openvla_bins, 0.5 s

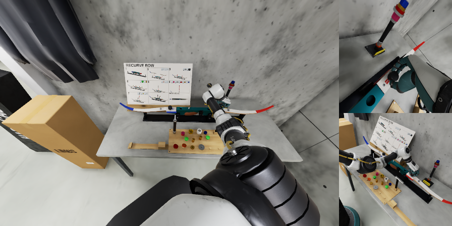R 393 -44 881, 2 68 73, 94 -26 21, 25, tips 14 28 124, 24 68 125, 6 68 125, -10 43 55, -22 42 50. Base. Head -34 47. Camera 756, 0 -68 -73

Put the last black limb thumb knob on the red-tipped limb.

128 128 128 128 128 128 107 128 119 129 128 136 129 128 136 129 128 126 132 128 127 131 128 128 128 128 128
